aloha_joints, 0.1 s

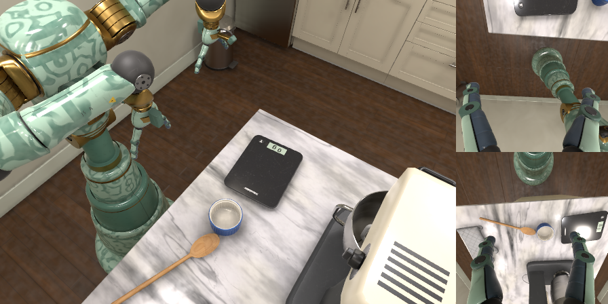R joints 112 28 -88 101 110 -98 -15, 356 -38 306, 0 0 -100, 0 100 0, 83, tips 0 -49 96, 0 49 97. L joints 143 73 -120 123 -68 99 -42, 289 253 292, 0 0 -100, 0 -100 0, 83, tips 0 62 89, 0 -62 89. Torso joints 490. Camera 713 -286 818, -34 49 -80, 81 58 2
[2.502, 1.268, -2.096, 2.154, -1.179, 1.721, -0.724, 1.00, 0.000, 0.062, 0.089, 0.000, -0.062, 0.089, 1.962, 0.485, -1.528, 1.765, 1.923, -1.712, -0.260, 1.00, 0.000, -0.049, 0.096, 0.000, 0.049, 0.097, 0.490]

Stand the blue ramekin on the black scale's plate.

[2.494, 1.263, -2.098, 2.152, -1.184, 1.712, -0.724, 1.00, 0.000, 0.062, 0.089, 0.000, -0.063, 0.089, 1.962, 0.485, -1.528, 1.764, 1.923, -1.712, -0.261, 1.00, 0.000, -0.049, 0.096, 0.000, 0.049, 0.097, 0.490]
